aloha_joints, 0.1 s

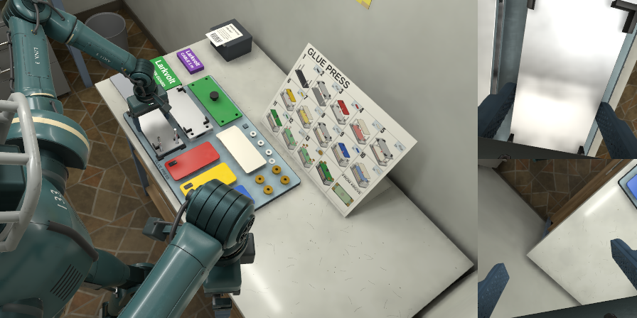R joints 147 22 -115 84 -39 98 -127, 404 -102 437, 0 0 -100, 0 100 0, 110. L joints 31 115 -70 118 -85 49 -55, 222 517 43, 0 0 -100, -87 -49 1, 86. Torso joints 390. Base. Camera 394 -297 1054, 7 54 -84, 100 -8 4
[0.543, 2.015, -1.225, 2.059, -1.481, 0.855, -0.968, 0.78, 2.565, 0.392, -2.006, 1.463, -0.689, 1.714, -2.212, 1.00, 0.390, 0.000, 0.000, 0.000]

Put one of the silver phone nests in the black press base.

[0.538, 2.005, -1.231, 2.053, -1.490, 0.844, -0.964, 0.72, 2.565, 0.392, -2.006, 1.464, -0.689, 1.714, -2.212, 1.00, 0.390, 0.000, 0.000, 0.000]
